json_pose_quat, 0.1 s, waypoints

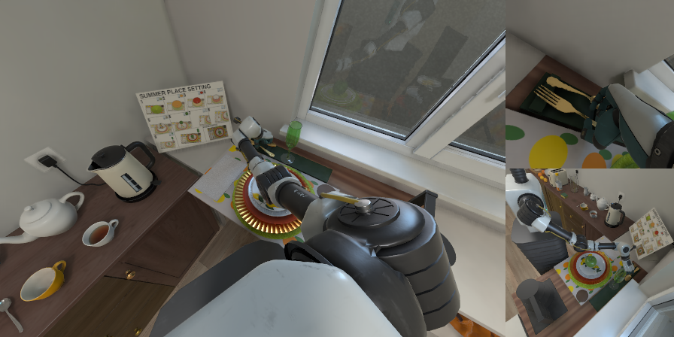R 582 -440 33, 1 1 -100, 27 -96 -1, 8, tips 17 30 107, 18 64 108, 6 43 75, -10 40 67, -21 39 60. Base. Camera 55 -45 681, 51 -33 -79, -54 -84 0
{"arm": {"position": [0.582, -0.440, 0.033], "rotation": [0.003, -0.991, -0.134, -0.004], "gripper": 0.008, "thumb": [0.017, 0.030, 0.107], "index": [0.018, 0.064, 0.108], "middle": [0.006, 0.043, 0.075], "ring": [-0.010, 0.040, 0.067], "little": [-0.021, 0.039, 0.060]}, "base": [0.000, 0.000, 0.000]}

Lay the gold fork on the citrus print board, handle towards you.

{"arm": {"position": [0.582, -0.440, 0.017], "rotation": [-0.001, -0.991, -0.134, -0.003], "gripper": 0.002, "thumb": [0.017, 0.035, 0.107], "index": [0.018, 0.059, 0.108], "ring": [-0.010, 0.040, 0.066], "little": [-0.021, 0.038, 0.060]}}
